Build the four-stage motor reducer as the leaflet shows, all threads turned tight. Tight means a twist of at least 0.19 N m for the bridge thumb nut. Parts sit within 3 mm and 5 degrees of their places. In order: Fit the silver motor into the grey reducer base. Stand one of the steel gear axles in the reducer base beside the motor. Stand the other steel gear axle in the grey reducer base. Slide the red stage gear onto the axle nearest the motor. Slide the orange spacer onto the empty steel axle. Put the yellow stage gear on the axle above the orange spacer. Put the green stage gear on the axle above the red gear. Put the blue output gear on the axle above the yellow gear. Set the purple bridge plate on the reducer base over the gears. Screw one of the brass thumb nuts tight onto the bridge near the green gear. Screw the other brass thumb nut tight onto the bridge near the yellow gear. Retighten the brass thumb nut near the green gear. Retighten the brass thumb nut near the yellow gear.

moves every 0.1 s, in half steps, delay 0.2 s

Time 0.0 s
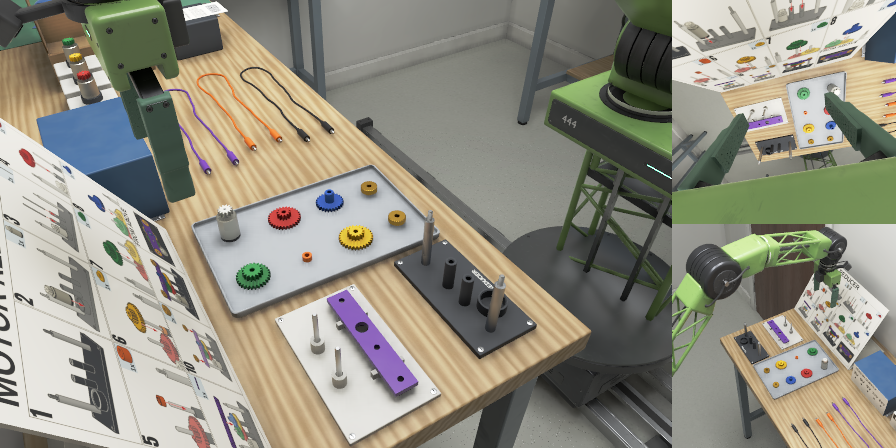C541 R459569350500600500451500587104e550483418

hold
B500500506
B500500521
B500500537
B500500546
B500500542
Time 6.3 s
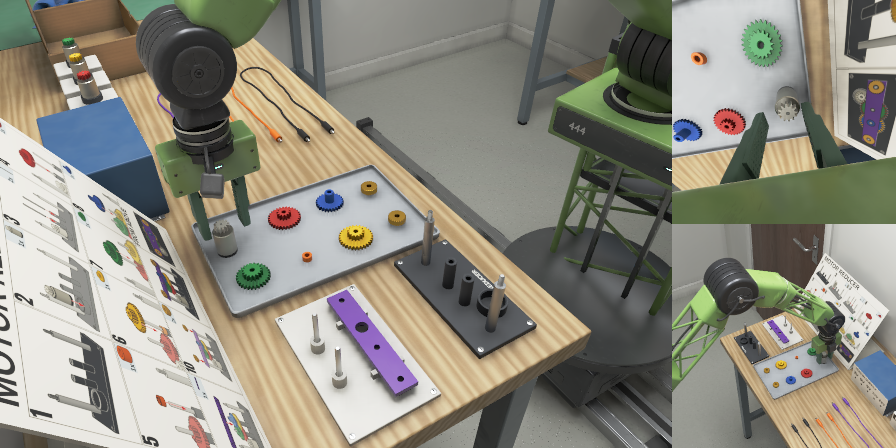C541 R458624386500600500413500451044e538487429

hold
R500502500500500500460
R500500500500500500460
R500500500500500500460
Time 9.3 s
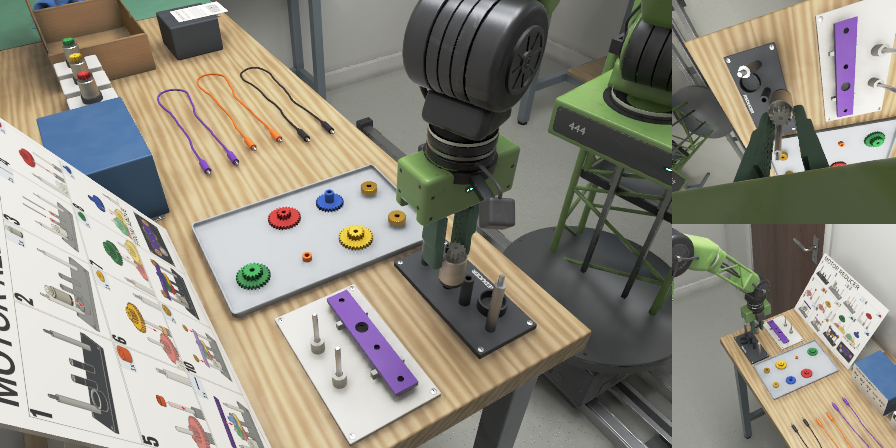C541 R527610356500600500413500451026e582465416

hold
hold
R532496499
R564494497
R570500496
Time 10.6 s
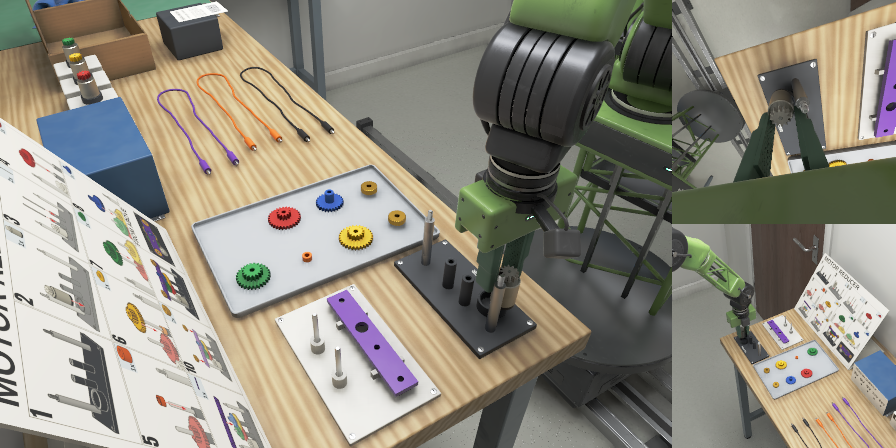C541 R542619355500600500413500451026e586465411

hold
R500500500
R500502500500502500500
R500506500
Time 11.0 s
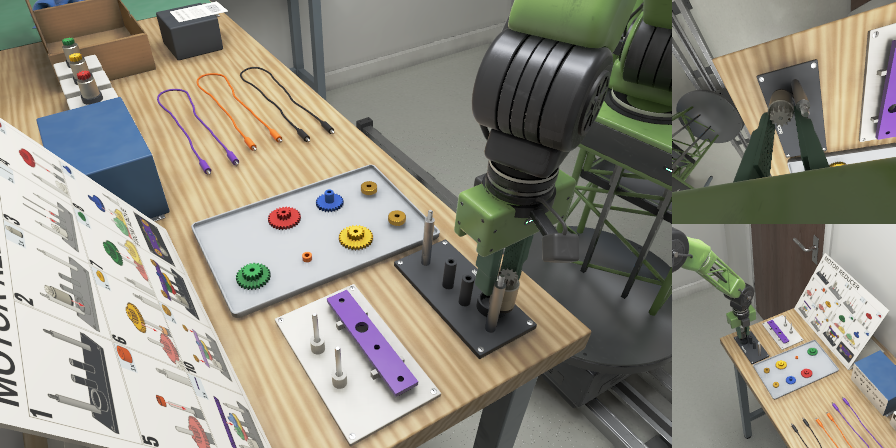C541 R542620355500600500413500451026e586465411

R500508500
R500508500
R500510500
R500500500
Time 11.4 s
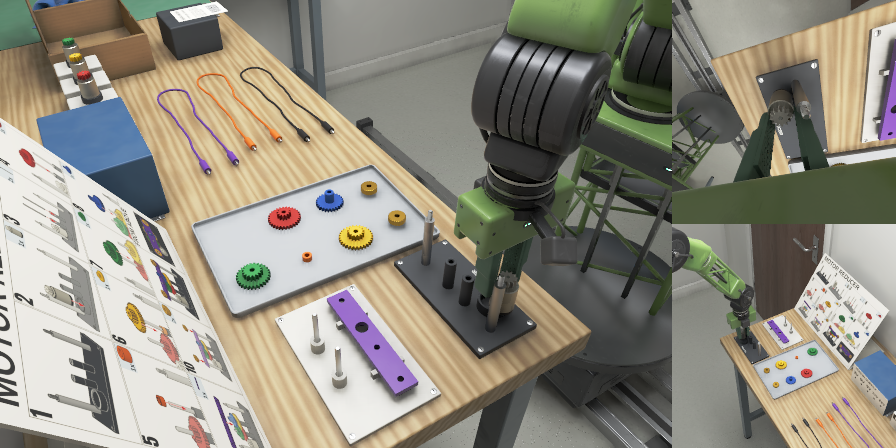C541 R542621355500600500412500452026e586466410

hold
hold
hold
hold
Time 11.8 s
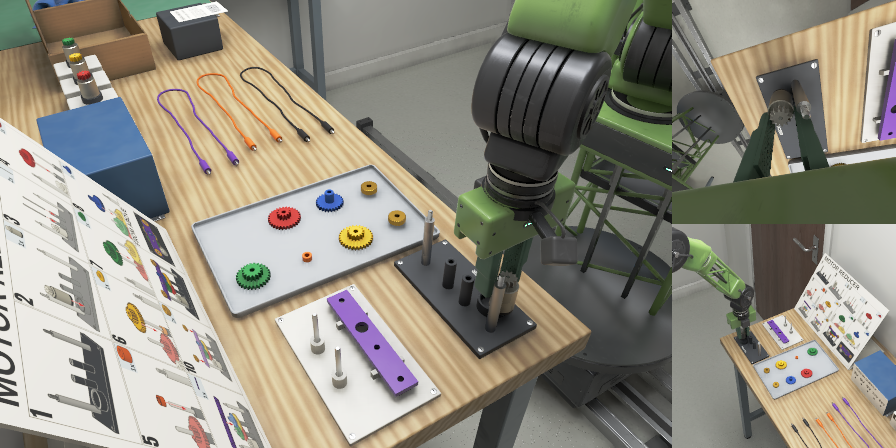C541 R542621355500600500412500452026e586466410

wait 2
R500502500
R500504500
hold
R498506500
hold
R500506500
hold
R500504502
R500506500
R502506498
hold
R498504498
hold
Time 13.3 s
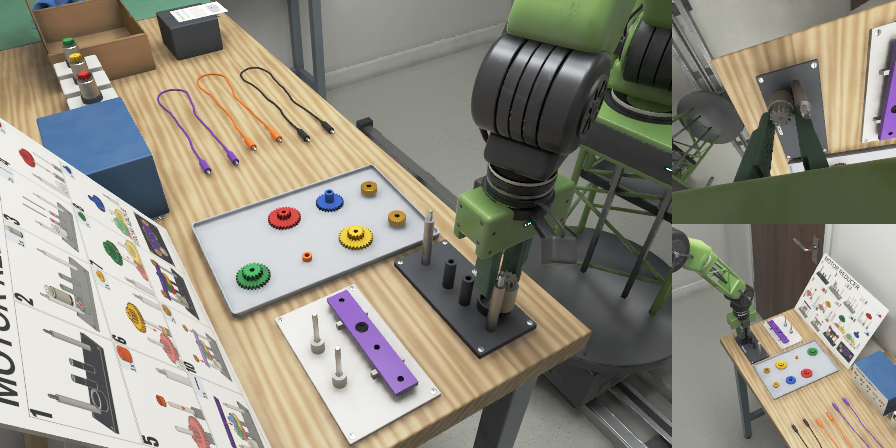C541 R542621355500600500412500452026e586466410

R498506500
R498506502
R498506504
hold
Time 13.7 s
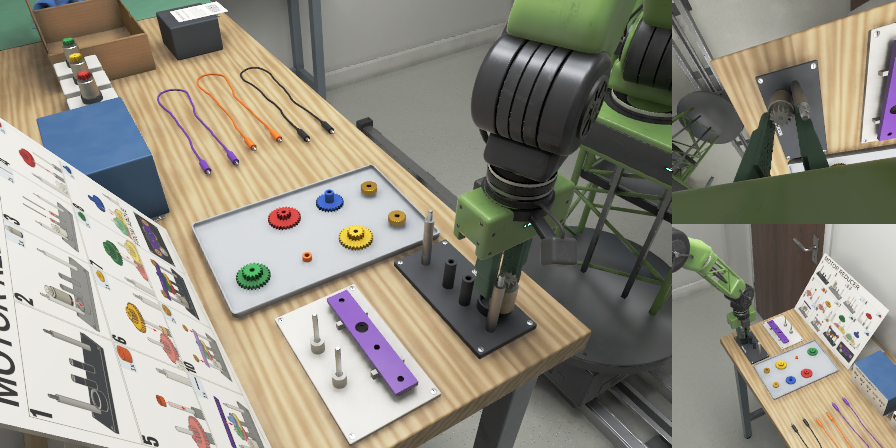C541 R542621355500600500412500452026e586466410

R500506506
R502504506
R502506504
R502506500
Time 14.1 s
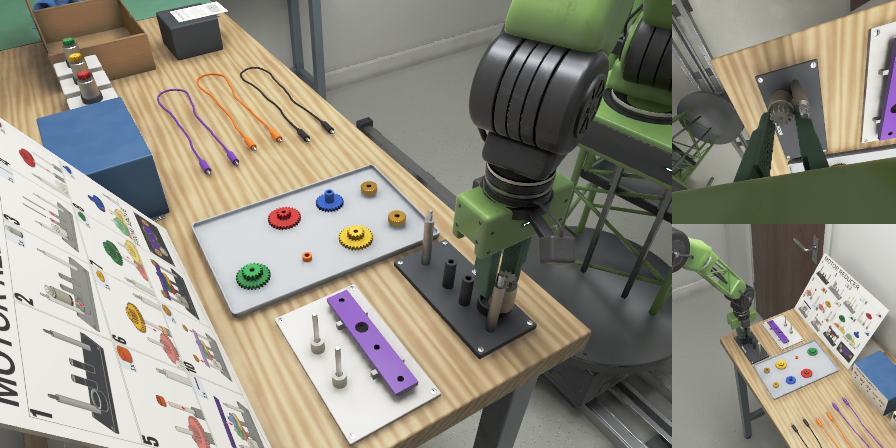C541 R541621355500600499412500452026e585466410

R504506496
hold
R504504496
R502506496
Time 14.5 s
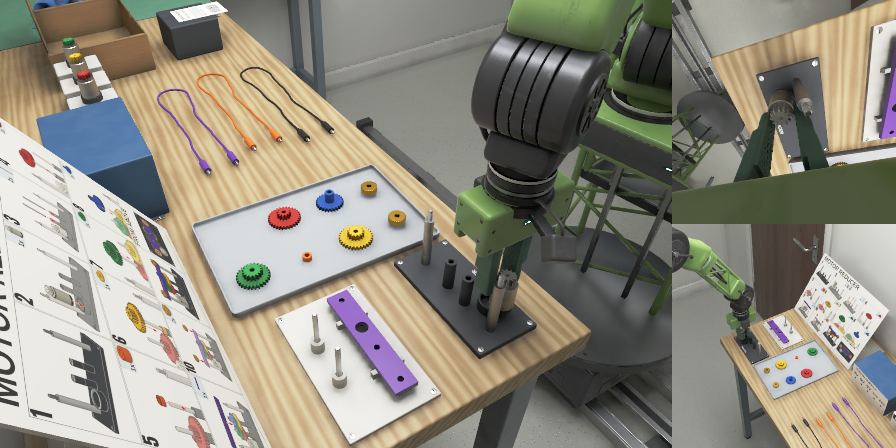C541 R542621355500600500412500452026e586466410

R500506494
hold
R496504496
R496506498
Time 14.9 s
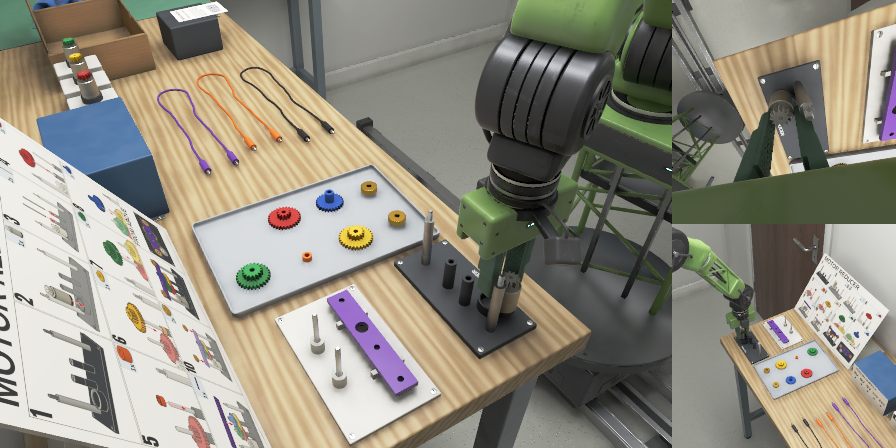C541 R542621354500600500412500452026e586466410

R496506500
R496506502
R496504502
R496504504
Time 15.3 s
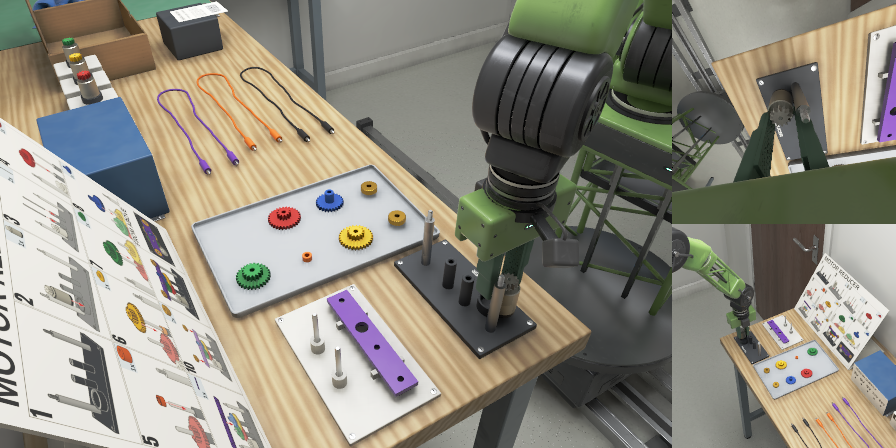C541 R542621354500600500412500452026e586466410

R496506504
hold
R498506504
hold
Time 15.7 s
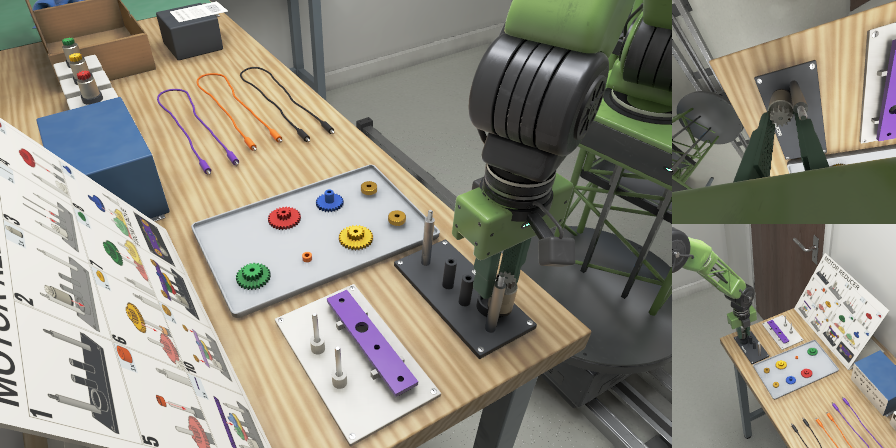C541 R541621354500600500412500452026e585466410

R498506504
R498504506
R500506506
R502506504
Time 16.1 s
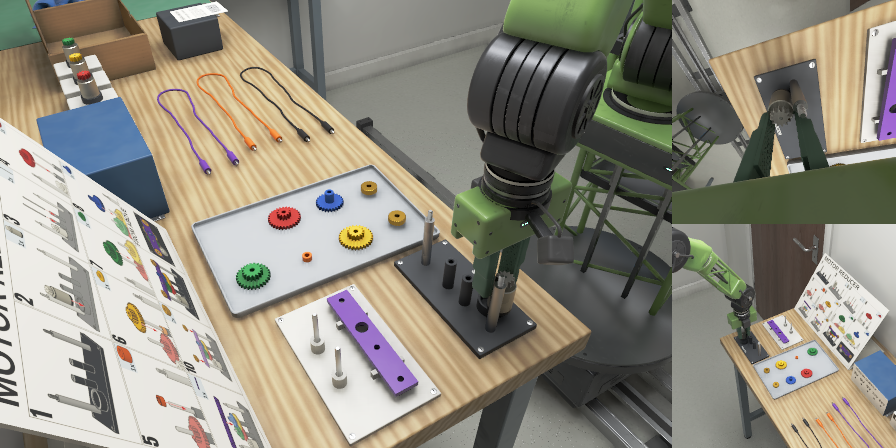C541 R541621355500600499412500452026e585466410

R504506502
R504506502
R504504500
R504506500
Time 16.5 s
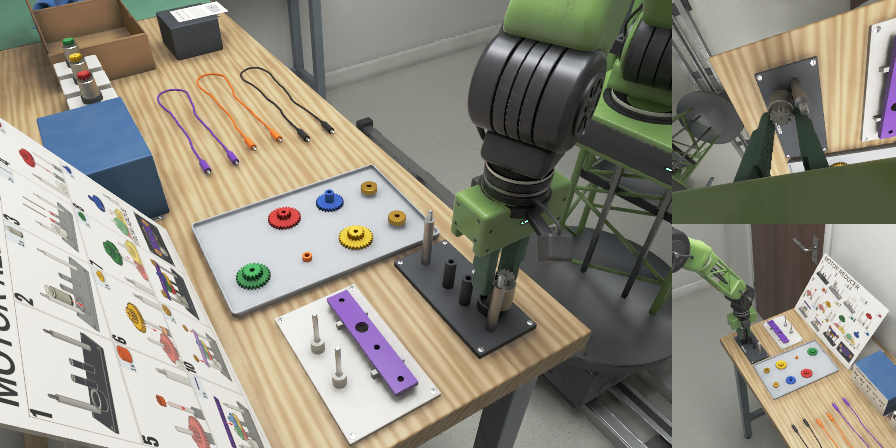C541 R541621356500600500412500452026e585466411

R504506500
R504506498
R504504498
hold
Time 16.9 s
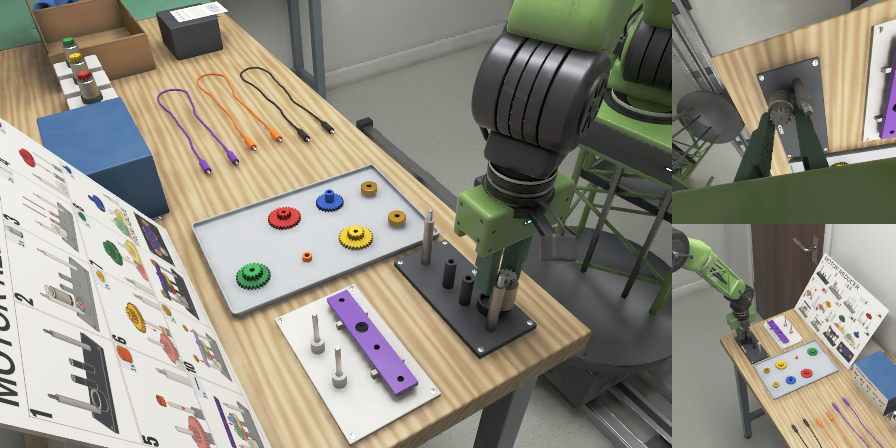C541 R542621356500600500412500452026e586465411

R502506496
hold
R502506496
R500504496
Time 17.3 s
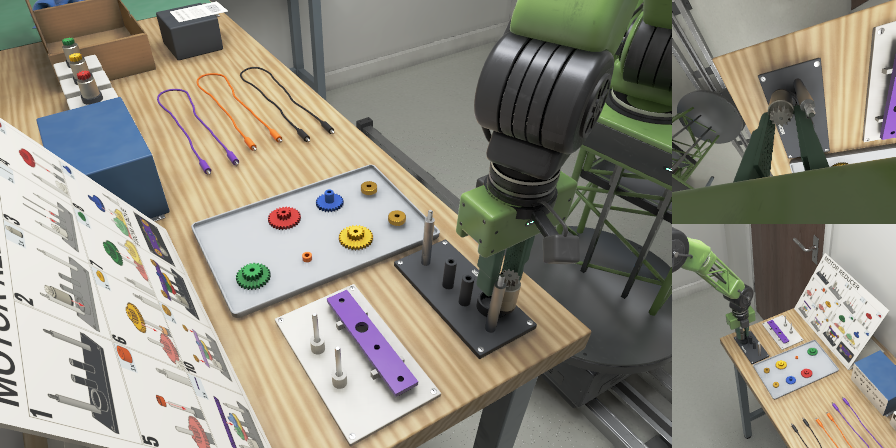C541 R542621355500600500412500452026e586466410

hold
R500506496
R500506496
R498506496
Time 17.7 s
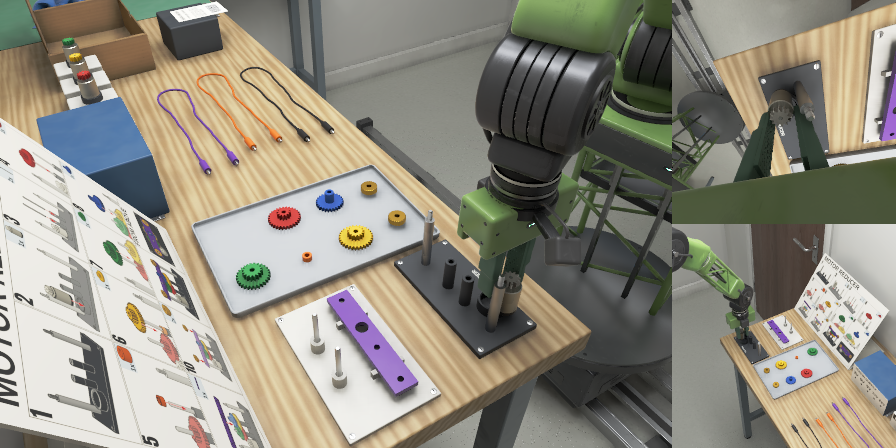C541 R542621355500600500412500452026e586466410

R498504496
R496506496
hold
R496506500
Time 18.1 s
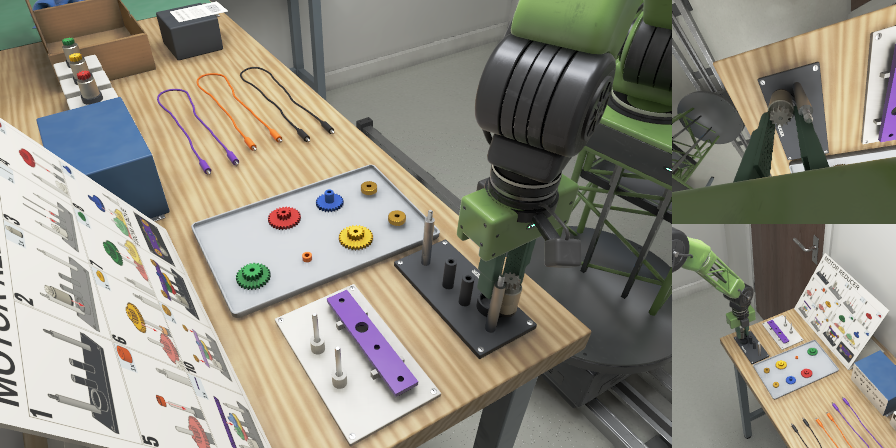C541 R542621354500600500412500452026e586466410

R496504500
R496506500
R496506502
R496506502
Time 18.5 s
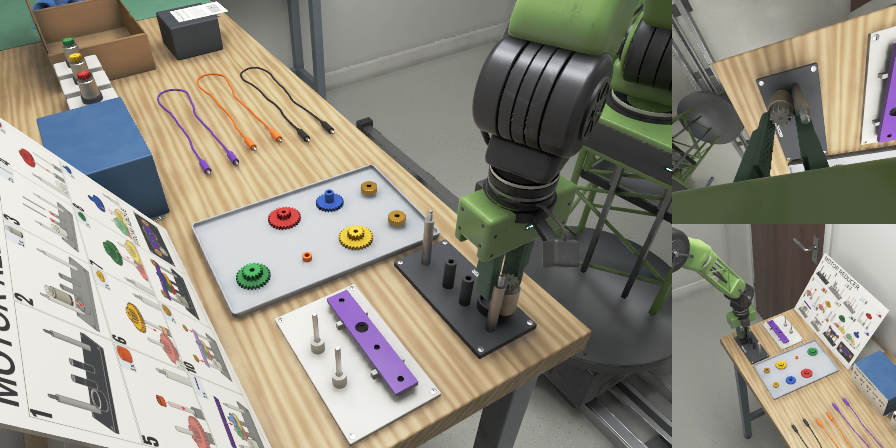C541 R542621354500600500412500452026e586466410

R496506502
R496504502
R496506502
R496506504
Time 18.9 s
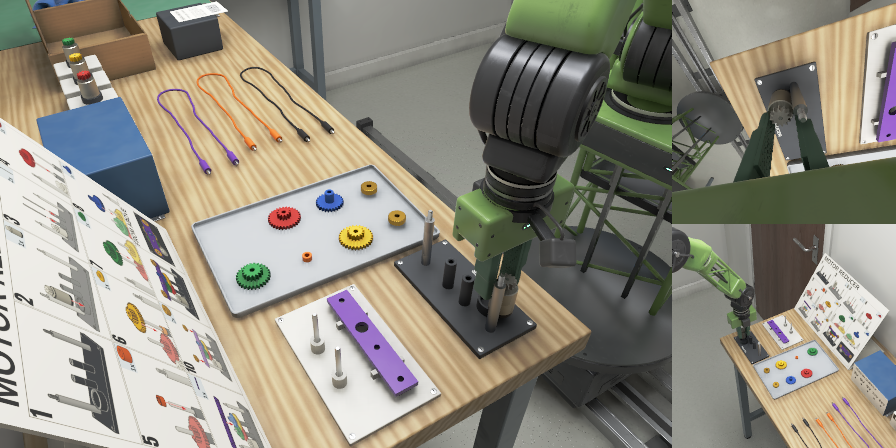C541 R541621354500600500412500452026e585466410

hold
hold
R500506504
R500504506
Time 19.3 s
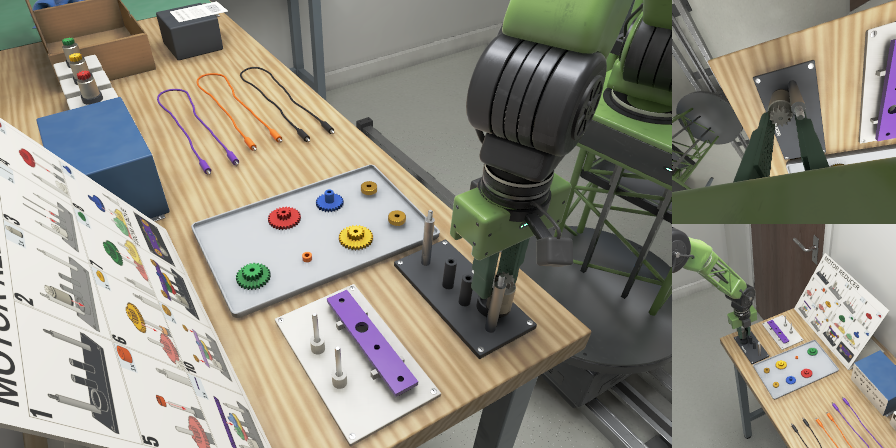C541 R541621354500600499412500452026e585466410

R500506506
hold
R500506504
R500506506
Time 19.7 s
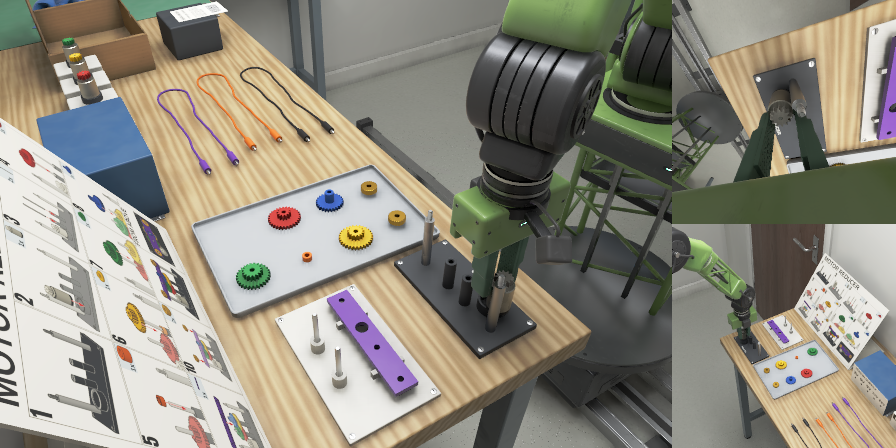C541 R541621355500600499412500452026e585466410

R502506506
hold
R502504502
R502506502
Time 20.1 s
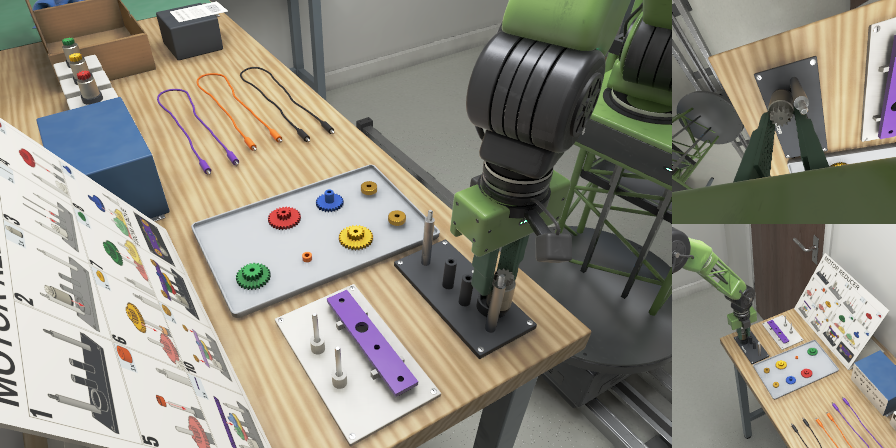C541 R541621356500600499412500452026e585466411

R504506502
R504506502
hold
R504504500
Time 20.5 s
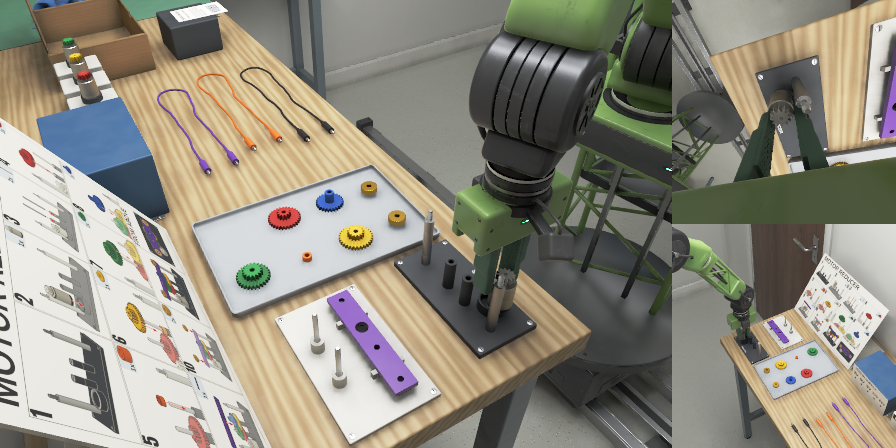C541 R541621356500600500412500452026e585465411

hold
R502506498
R502506496
hold
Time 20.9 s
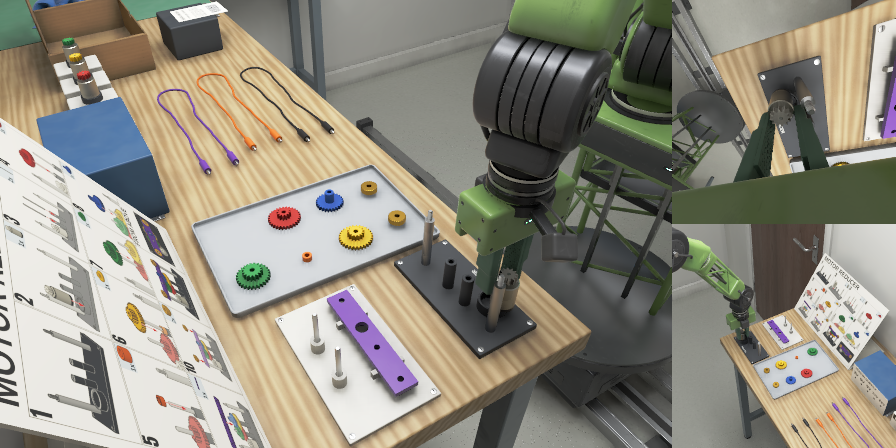C541 R542621356500600500412500452026e586465411

R502504496
hold
R502506496
R502506496
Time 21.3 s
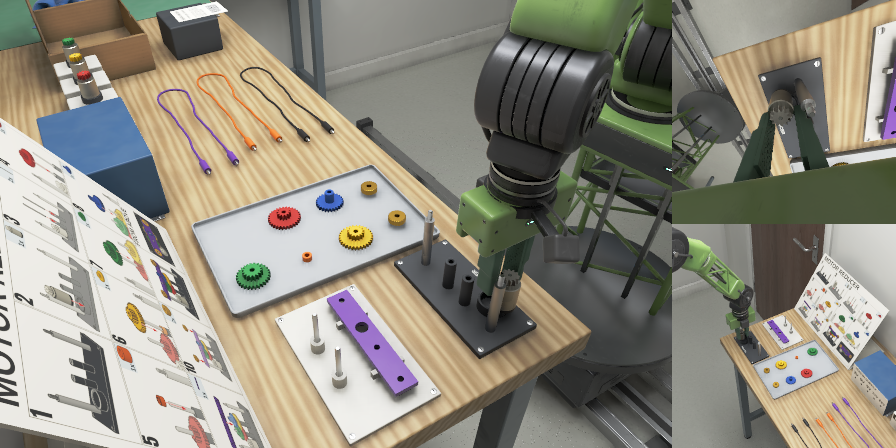C541 R542621356500600500412500452026e586465410

R502504496
R500504496
R500506496
R500506496
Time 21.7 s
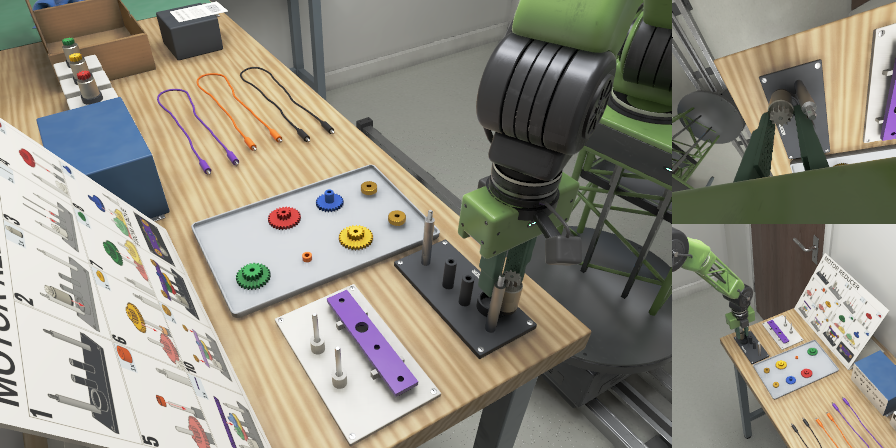C541 R543621355500600500412500452026e586465410

R500504496
R498504496
R498506496
R498506496
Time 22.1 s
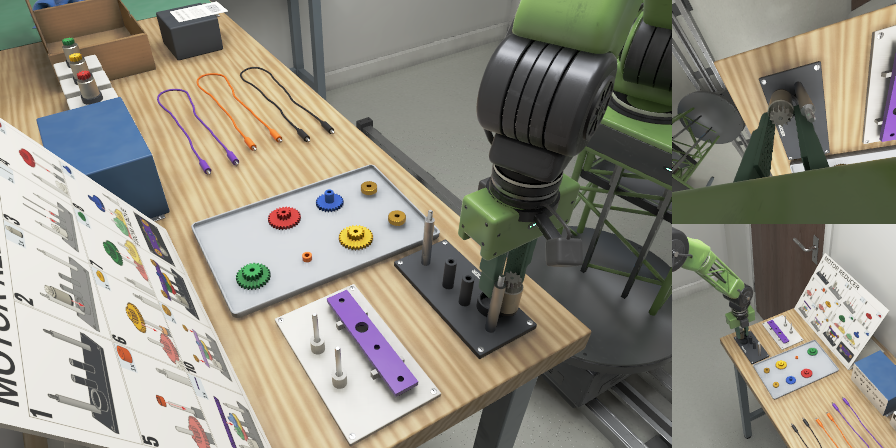C541 R543621354500600500412500452026e586466410

R496506498
R496504498
hold
R498506500
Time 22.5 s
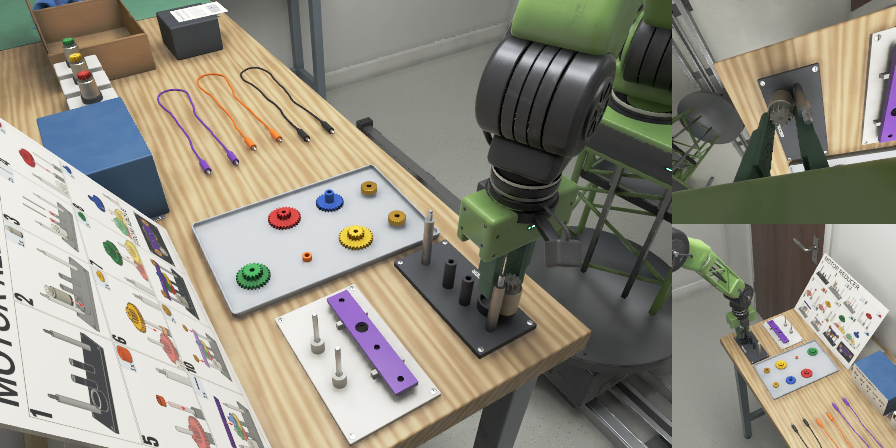C541 R542621354500600500412500452026e586466409

R496506500
hold
R496506500
R496506500
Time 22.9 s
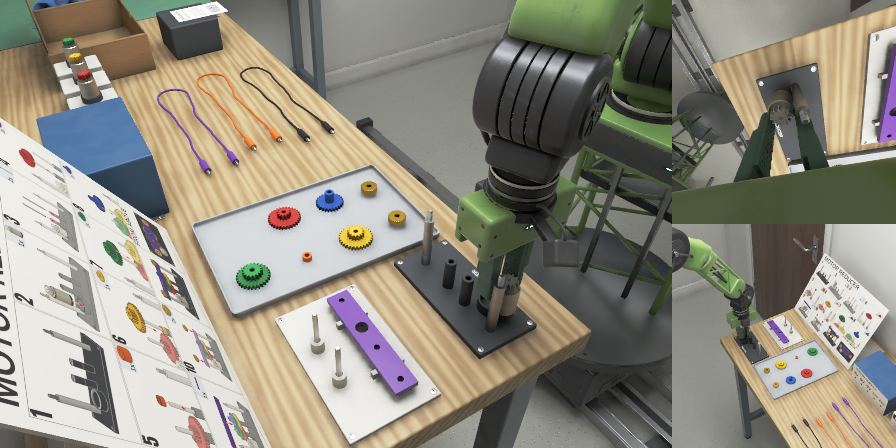C541 R542621354500600500412500452026e586466410

R494506502
hold
hold
R498504502
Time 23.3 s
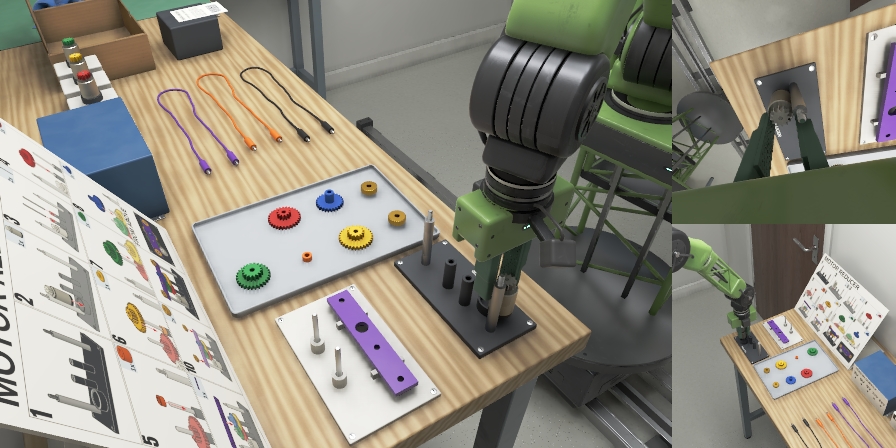C541 R541621354500600500412500452026e585466410

R496504504
R496506504
hold
R500506504
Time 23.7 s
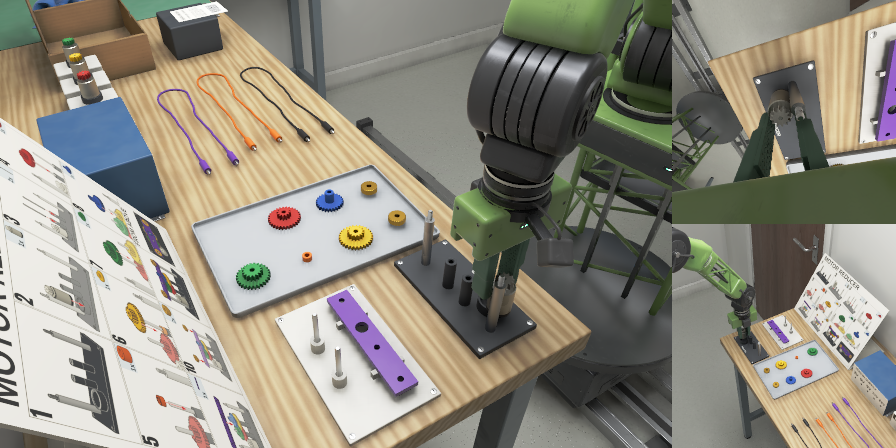C541 R541621354500600500412500452026e585466410

hold
R498506506
R498506506
R500506506
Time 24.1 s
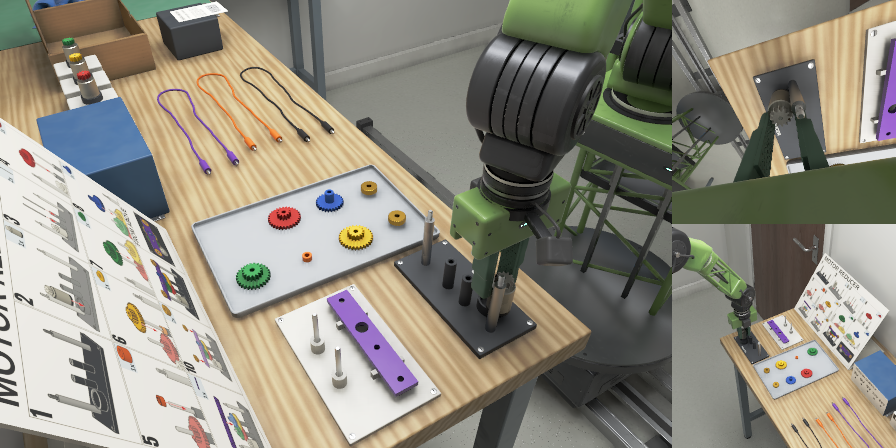C541 R541621355500600499412500452026e585466410

hold
R502506504
R502506504
R502504506
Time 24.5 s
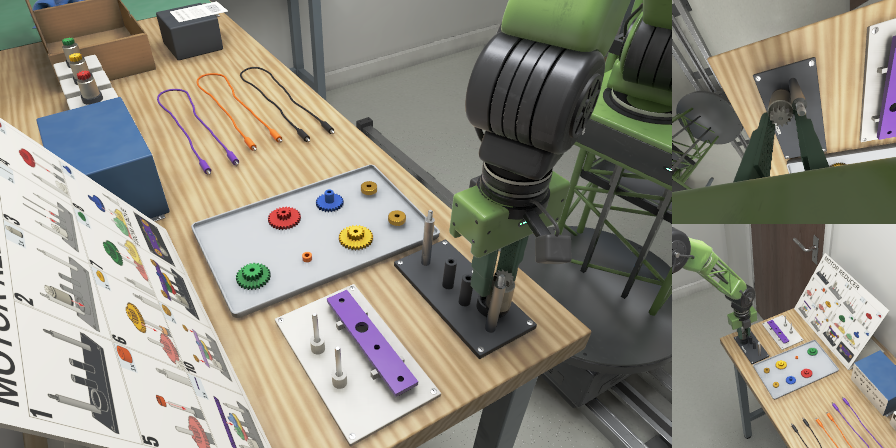C541 R541621355500600499412500452026e585466410

R502506504
R502506502
R502506500
R504504500
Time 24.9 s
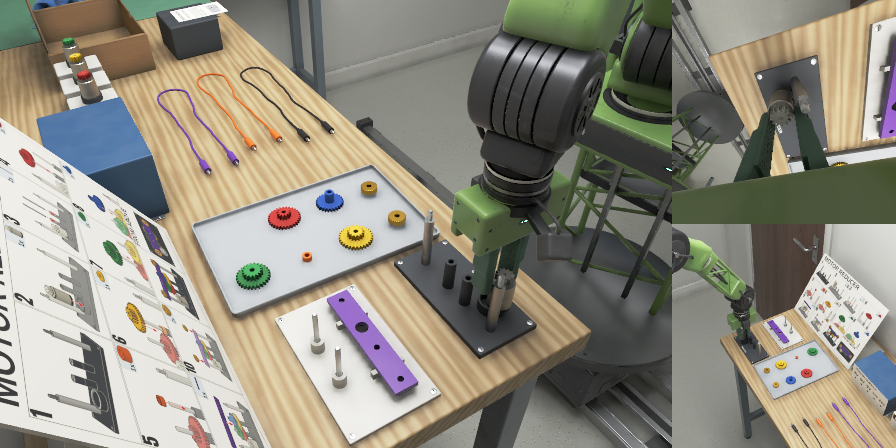C541 R541621356500600500412500452026e585466411

R504506500
R504506500
hold
R504504498
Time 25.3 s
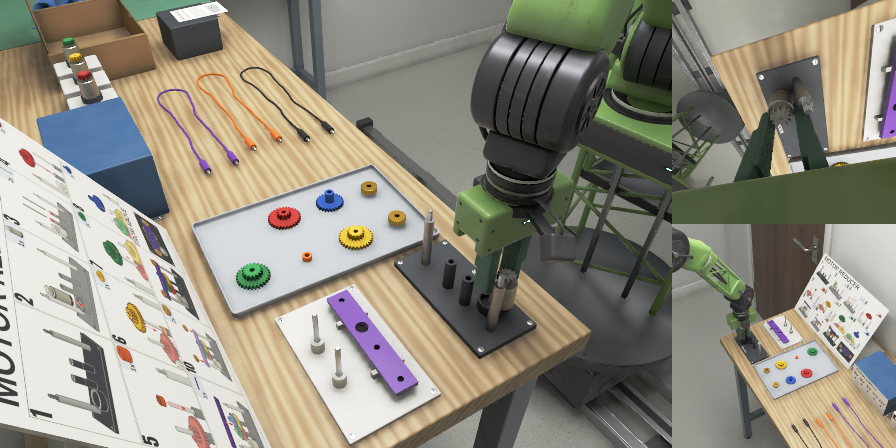C541 R542621356500600500412500452026e586465411

hold
R502506496
hold
R500506494
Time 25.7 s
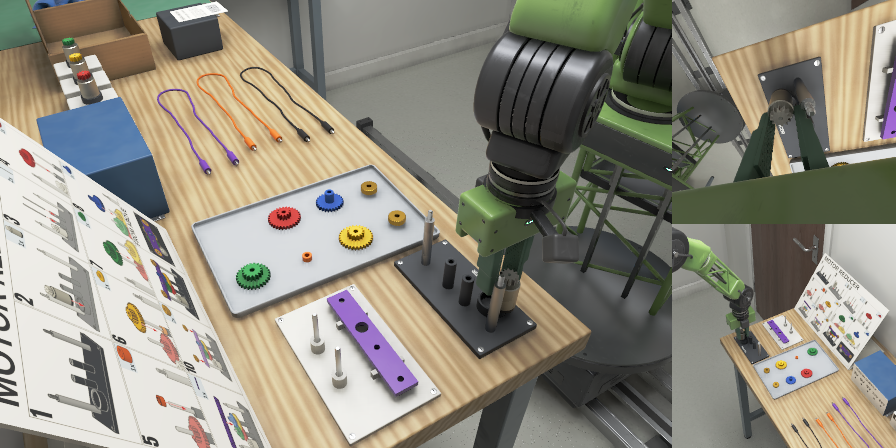C541 R542621356500600500412500452026e586465410

R500504494
R500504494
R498506496
hold
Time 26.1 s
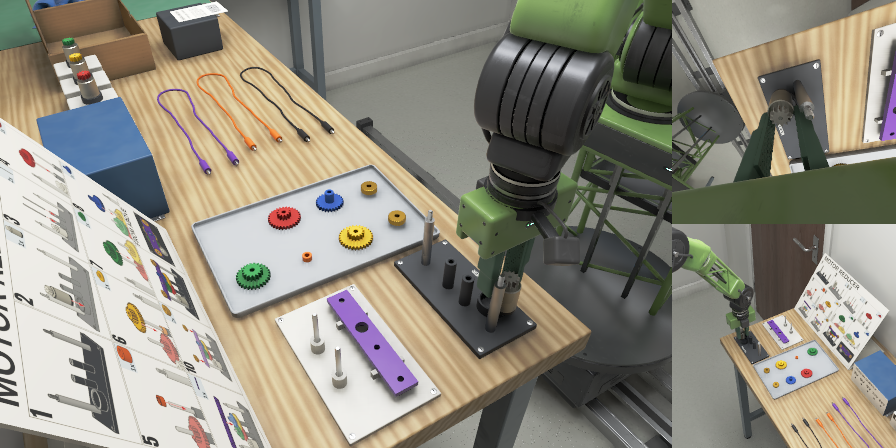C541 R542621355500600500412500452026e586466410

R496506500
R494504500
R494506502
R498506502500504500500
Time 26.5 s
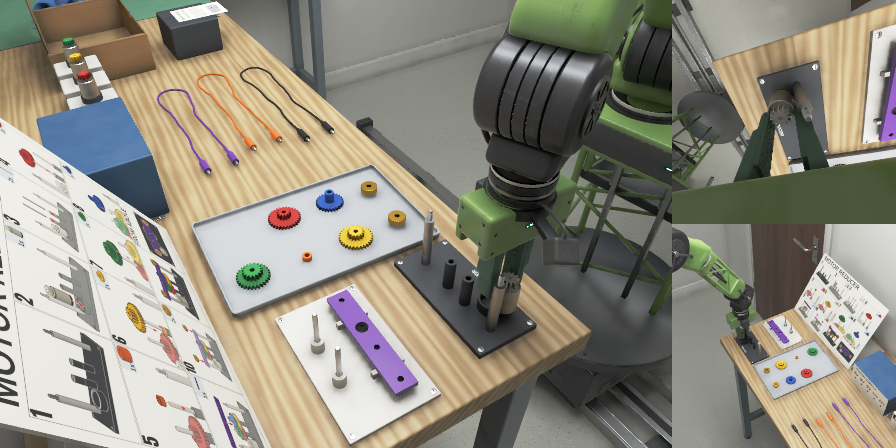C541 R542621355500600500412500452026e586466410

R500506504500502500500
R500504502502496500500
R500506502502492502500
R500506502
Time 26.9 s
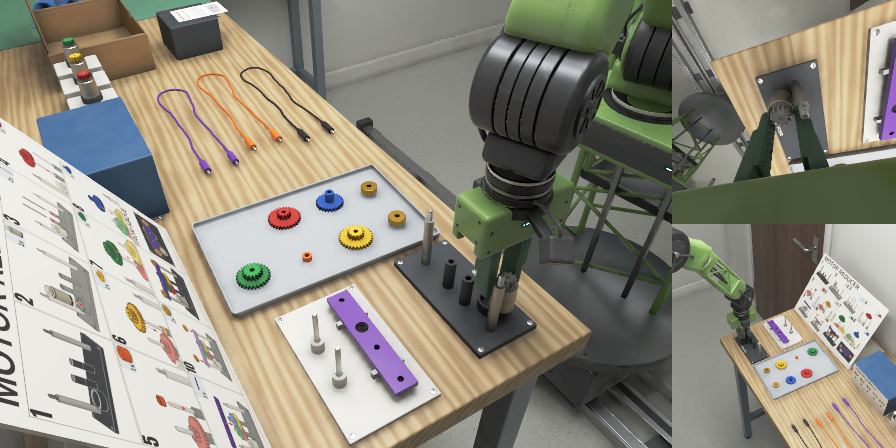C541 R542621355500600499412500453026e585466410

R502506502500502500500
R500506500500508500500
R500504500
R502506500500498500500
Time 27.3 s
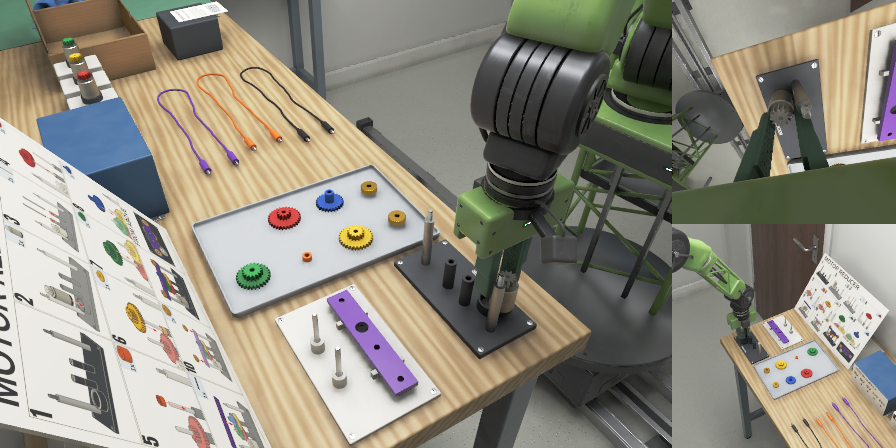C541 R542621355500600499413500452026e586466410

R502506500500494500500
R500504498500494500500
R500506498502500500500
R502506498500506500500
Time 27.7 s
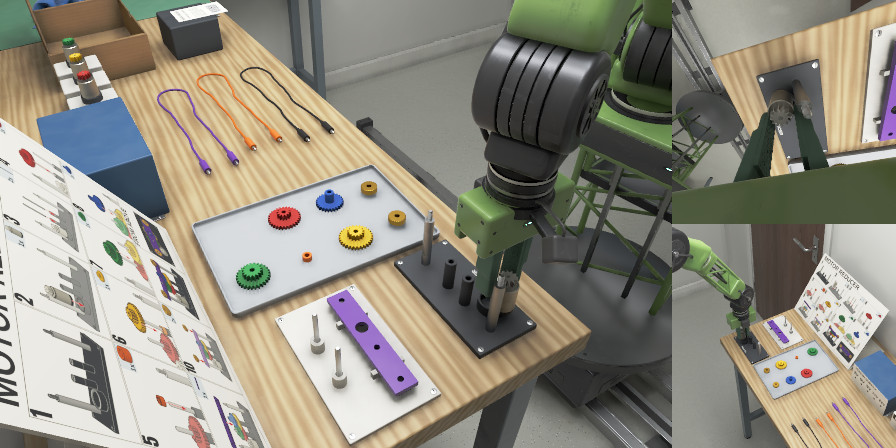C541 R542621355500600500413500451026e586466410

R500506500500506500500
R500504500500500500500
R498504498500494500500
R498506498500494500500
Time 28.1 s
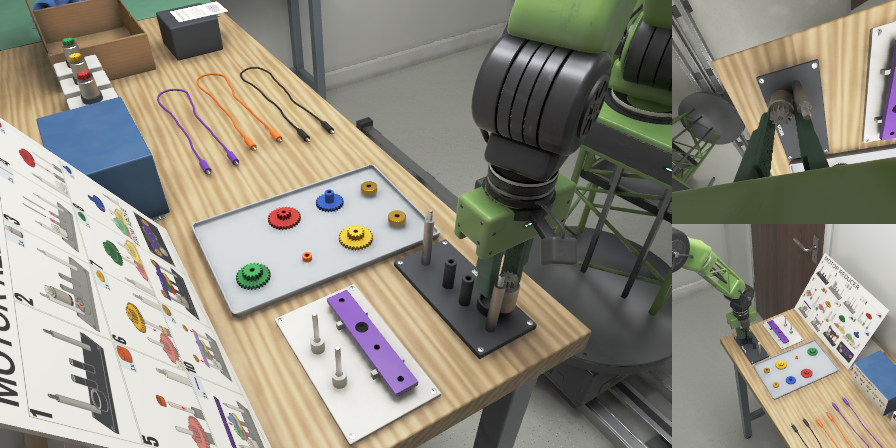C541 R542621355500600500412500453026e586466410

R498506500500500500500
R498506500500506500500
R498506502500506500500
R496504502
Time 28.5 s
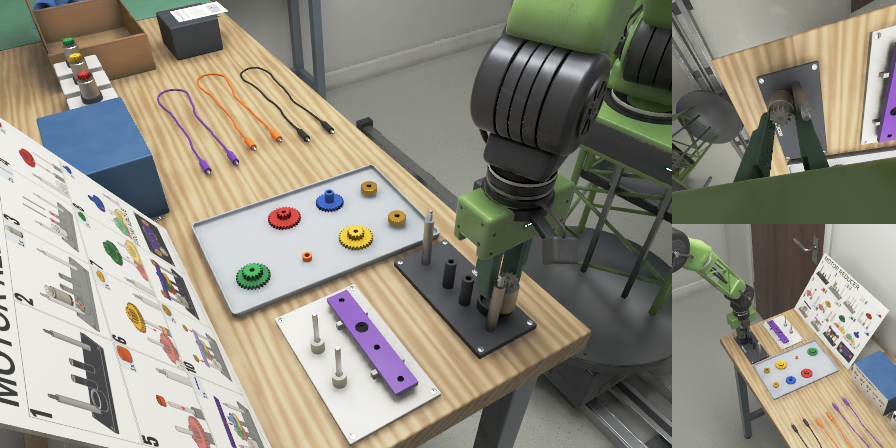C541 R542621355500600499413500451026e586466410

R496506502502496502500
hold
hold
R500496500500506500500
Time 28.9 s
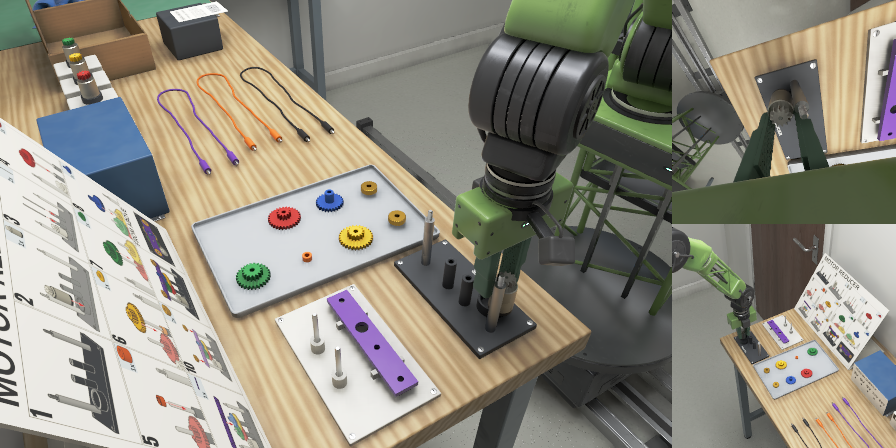C541 R541621355500600500413500451026e585466410

R500492502500516500500
R500490502500526500500
R500494500500532500500
R500496500500536500500
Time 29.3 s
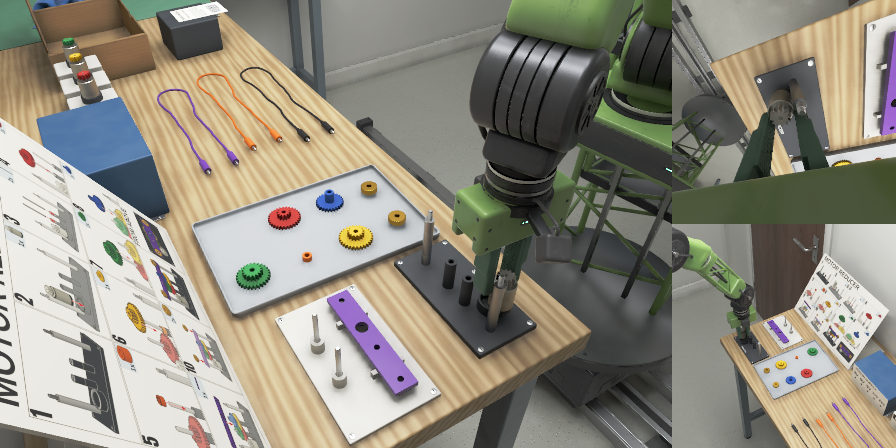C541 R541620355500600500409500459026e586465411

R502496502500536500500
R502496504500536500500
R504496502500536500500
R504498502500536500500
